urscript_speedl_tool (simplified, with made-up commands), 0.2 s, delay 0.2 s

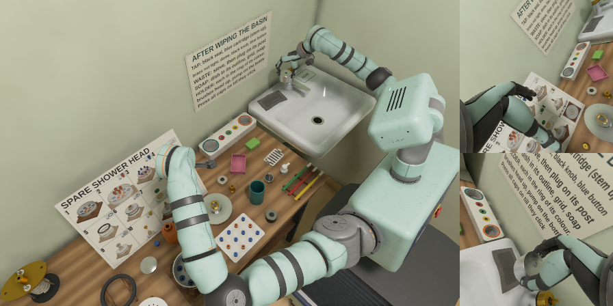R 211 734 962, 0 100 -1, -89 0 45, 41, tips 12 13 105, 20 66 105, 5 66 105. L -159 655 429, 0 100 0, 40 0 -91, 81, tips 13 10 103, 18 -89 104, 3 -90 105. Base. Camera 968, -3 80 60, 100 4 0

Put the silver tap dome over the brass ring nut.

right: speedl(in_tool([-0.187, 0.037, -0.028, 0.00, 0.01, 0.28]), a=5)
right: rq_move(173)
right: set_thumb([0.000, 0.000, 0.000])
right: set_index([0.000, 0.000, 0.000])
right: set_middle([0.000, 0.000, 0.000])
left: speedl(in_tool([0.000, 0.000, 0.000, 0.00, 0.00, 0.00]), a=5)
left: rq_move(0)
left: set_thumb([0.000, 0.000, 0.000])
left: set_index([0.000, 0.000, 0.000])
left: set_middle([0.000, 0.000, 0.000])
set_base([0.000, 0.000, 0.00])
